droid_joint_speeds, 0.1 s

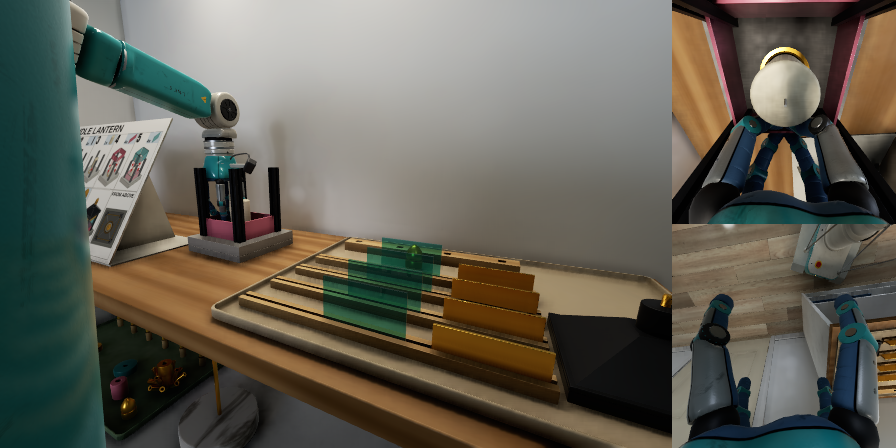R joints 107 78 -68 120 121 -99 10, 354 -246 1051, 0 0 -100, 50 86 0, 126, tips 0 -73 123, 72 0 123, 0 72 123, -72 0 123. L joints 51 103 -67 67 -68 77 -140, 350 724 866, 1 0 -100, -43 -90 0, 3, tips 0 9 122, 9 0 122, 0 -8 123, -8 0 122. Torso joints 342. Base. Head 51 12. Camera 136 73 985, 61 76 -21, 78 -63 0

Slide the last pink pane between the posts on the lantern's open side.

[0.00, 0.00, 0.00, 0.00, 0.00, 0.00, 0.00, 0.00, 0.000, 0.000, 0.000, 0.000, 0.000, 0.000, 0.000, 0.000, 0.000, 0.000, 0.000, 0.000, 0.02, 0.01, 0.01, 0.00, -0.01, 0.03, 0.00, 0.98, 0.000, 0.022, 0.002, 0.023, 0.000, 0.001, 0.000, -0.022, 0.001, -0.021, 0.000, 0.002, 0.000, 0.000, 0.000, 0.00, 0.00, 0.00]
